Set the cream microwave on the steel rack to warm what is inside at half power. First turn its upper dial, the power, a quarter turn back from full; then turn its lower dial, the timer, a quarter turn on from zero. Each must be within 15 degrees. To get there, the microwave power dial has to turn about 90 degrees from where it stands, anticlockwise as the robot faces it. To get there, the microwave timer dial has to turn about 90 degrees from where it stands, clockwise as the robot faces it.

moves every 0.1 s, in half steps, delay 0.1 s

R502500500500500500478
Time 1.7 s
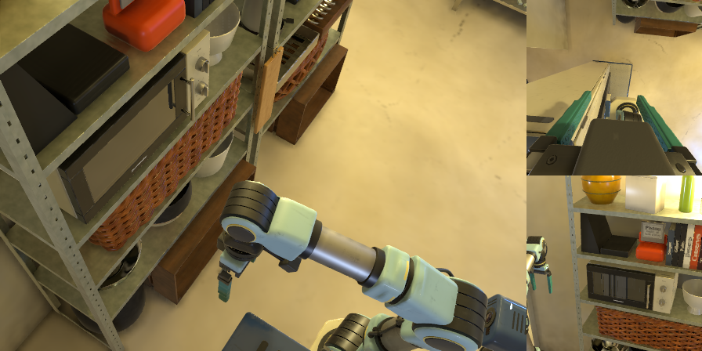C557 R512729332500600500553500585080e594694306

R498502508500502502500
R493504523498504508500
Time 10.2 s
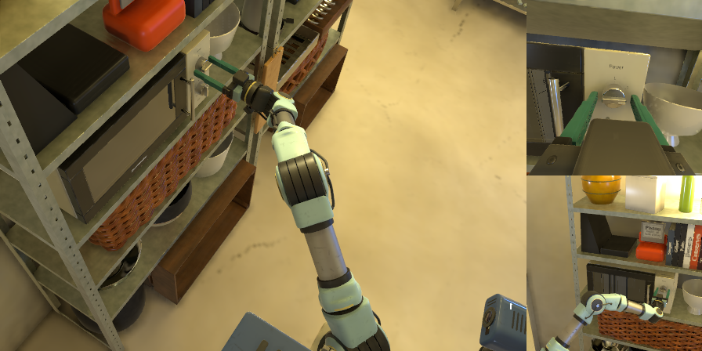C557 R488772504416500554554500584058e546733388

R508574493
R503584497
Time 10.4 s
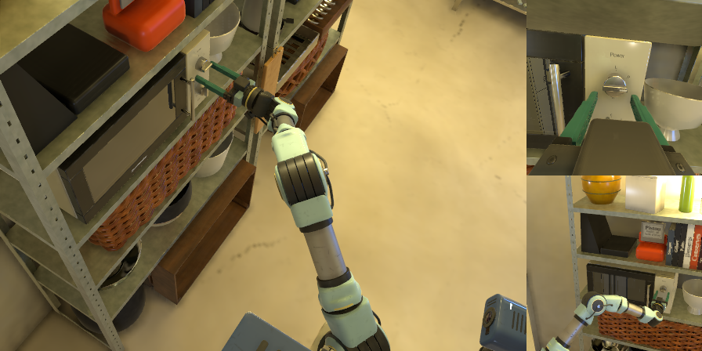C557 R489778504416500554554500584058e546734389

R498576500e483540521
R493558503
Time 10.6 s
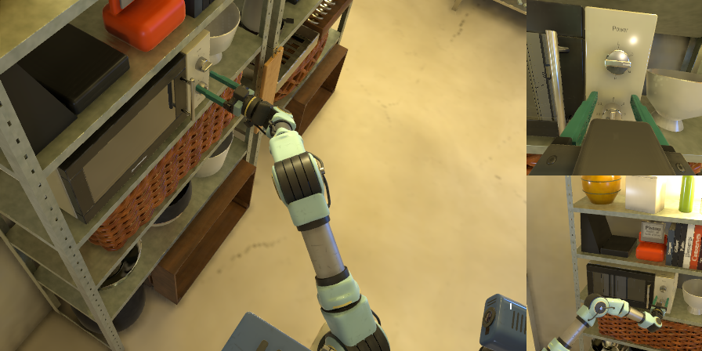C557 R489787504416500554554500584058e545738392

R489538504500500500500
R495520503
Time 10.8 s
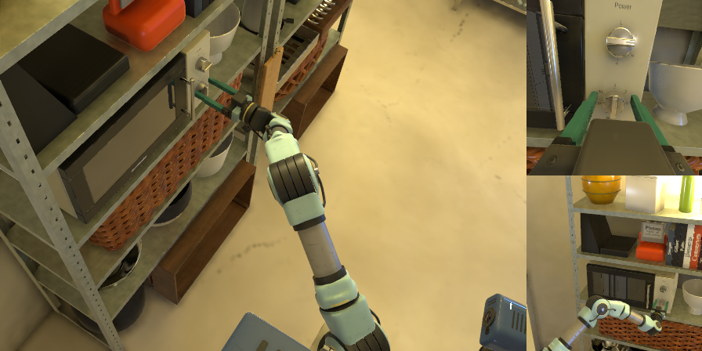C557 R488793504416500554554500584058e543742394

hold
hold
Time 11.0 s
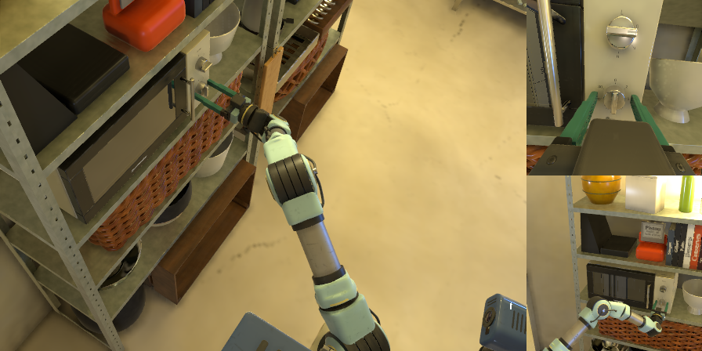C557 R487795504416500554554500584058e542744395

R500496498500500500460
R500498500500500500460
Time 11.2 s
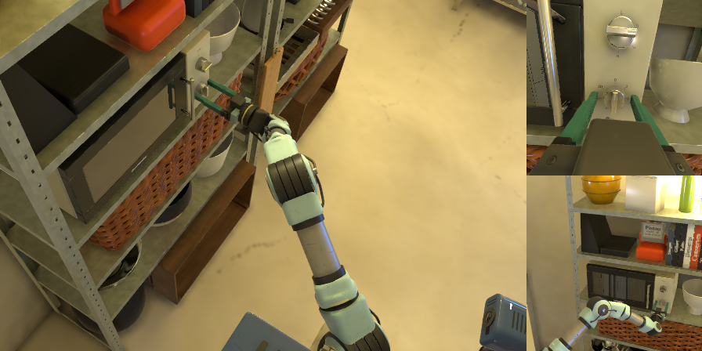C557 R487795504416500554554500584057e542744395

R500498500500500500460
R500498498500500500460
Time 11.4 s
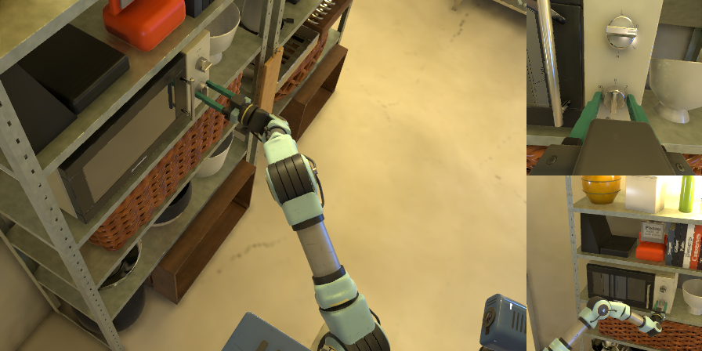C557 R487795504416500554554500584040e542744395

R502496498500500500490
R502496498500500500490
R502496498498500502490
